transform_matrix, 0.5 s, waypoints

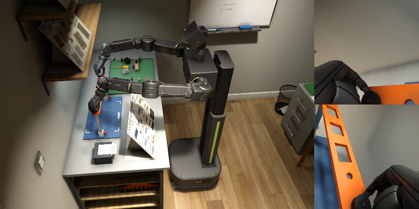R 716 -202 253, -1 -1 -100, 78 63 -1, 14, tips 12 20 104, 14 56 105, 5 37 61, -8 34 54, -18 33 49. L 724 158 253, -1 0 -100, -81 -58 0, 13, tips 13 -21 104, 13 -56 105, 5 -36 60, -9 -34 53, -18 -33 48. Base. Camera 412 1325 1386, -5 -72 -69, -100 8 -2
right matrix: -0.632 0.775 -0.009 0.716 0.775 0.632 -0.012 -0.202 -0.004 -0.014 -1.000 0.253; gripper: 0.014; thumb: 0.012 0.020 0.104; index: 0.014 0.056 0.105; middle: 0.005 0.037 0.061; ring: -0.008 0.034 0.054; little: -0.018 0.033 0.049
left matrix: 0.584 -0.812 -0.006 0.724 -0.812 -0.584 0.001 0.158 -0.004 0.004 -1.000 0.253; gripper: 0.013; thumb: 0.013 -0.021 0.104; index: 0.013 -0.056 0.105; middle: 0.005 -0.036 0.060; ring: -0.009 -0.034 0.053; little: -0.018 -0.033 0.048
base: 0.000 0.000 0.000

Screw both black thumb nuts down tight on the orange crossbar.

right matrix: 0.419 0.908 -0.005 0.713 0.908 -0.419 -0.003 -0.200 -0.005 -0.004 -1.000 0.254; gripper: 0.000; thumb: 0.014 0.036 0.100; index: 0.014 0.042 0.101; middle: 0.006 0.037 0.055; ring: -0.008 0.034 0.050; little: -0.017 0.034 0.045
left matrix: -0.485 -0.875 -0.003 0.722 -0.875 0.485 -0.005 0.159 0.006 0.001 -1.000 0.254; gripper: 0.000; thumb: 0.014 -0.037 0.099; index: 0.015 -0.041 0.100; middle: 0.005 -0.036 0.054; ring: -0.008 -0.034 0.050; little: -0.017 -0.033 0.045
